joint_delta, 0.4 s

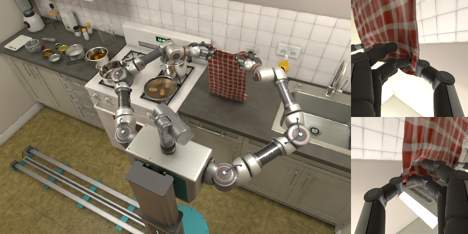R joints 100 41 -77 80 -85 32 75, 747 -106 1352, 74 64 -21, -68 69 -25, 0, tips 0 -8 143, 23 28 147, 0 8 142, -23 28 147. L joints 104 41 -83 81 -84 30 78, 745 100 1354, 74 -63 -21, 67 70 26, 0, tips 0 8 144, 23 -28 146, 0 -8 142, -23 -28 146. Torso joints 704. Base. Camera -480 -411 2301, 54 36 -76, 47 -88 -8

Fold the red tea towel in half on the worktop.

R427577526632578559287500t500505498i500499500m500490495r500500500 L426579529636575552282500t500494498i500500500m500509496r500500500 B500500500
